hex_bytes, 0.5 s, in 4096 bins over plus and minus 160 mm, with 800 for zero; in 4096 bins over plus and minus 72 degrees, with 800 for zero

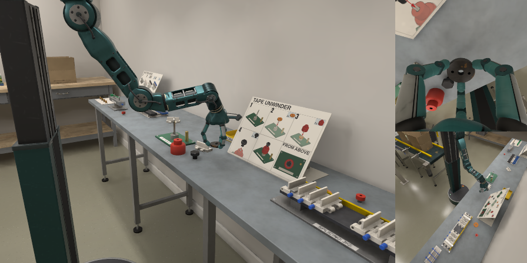R 83 421 1177, -1 100 0, -58 -1 -82, 51, tips 0 -34 152, 29 17 151, -29 17 151. Base. Camera 517, 0 30 95, 100 0 0

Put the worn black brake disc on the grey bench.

807801B7D800800800C21800800800800800800800800800800800800
